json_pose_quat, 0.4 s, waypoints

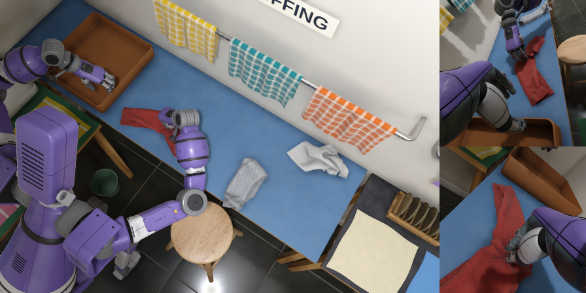R 585 -62 800, 0 0 -100, 9 100 0, 0, tips 12 37 125, 21 49 125, 4 53 127, -12 47 122. L 524 202 932, 1 0 -100, -47 88 -1, 49, tips 15 -15 125, 21 -79 125, 4 -78 125, -12 -78 122. Base. Camera 210 -554 2126, 30 19 -93, 57 -82 1
{"right": {"position": [0.585, -0.062, 0.800], "rotation": [0.001, 0.044, 0.999, 0.001], "gripper": 0.000, "thumb": [0.012, 0.037, 0.125], "index": [0.021, 0.049, 0.125], "middle": [0.004, 0.053, 0.127], "ring": [-0.012, 0.047, 0.122]}, "left": {"position": [0.524, 0.202, 0.932], "rotation": [0.004, -0.243, 0.970, -0.003], "gripper": 0.049, "thumb": [0.015, -0.015, 0.125], "index": [0.021, -0.079, 0.125], "middle": [0.004, -0.078, 0.125], "ring": [-0.012, -0.078, 0.122]}, "base": [0.000, 0.000, 0.000]}

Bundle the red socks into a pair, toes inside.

{"right": {"position": [0.582, -0.055, 0.833], "rotation": [-0.004, 0.039, 0.999, -0.002], "thumb": [0.020, 0.080, 0.103], "index": [0.018, 0.026, 0.114], "middle": [0.005, 0.038, 0.119], "ring": [-0.012, 0.048, 0.122]}, "left": {"position": [0.524, 0.202, 0.931], "gripper": 0.048, "thumb": [0.014, -0.015, 0.125], "index": [0.021, -0.078, 0.125], "ring": [-0.012, -0.079, 0.122]}}
